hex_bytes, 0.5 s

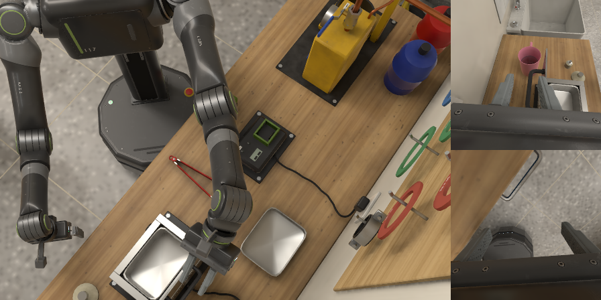R -490 1409 190, 0 100 0, -99 0 -14, 110. L -67 1040 44, -39 61 -69, -83 9 55, 38. Camera 1418, 0 95 31, 100 0 0

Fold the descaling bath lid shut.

8017FC8008008008000005B28509DE7507AB838BFD
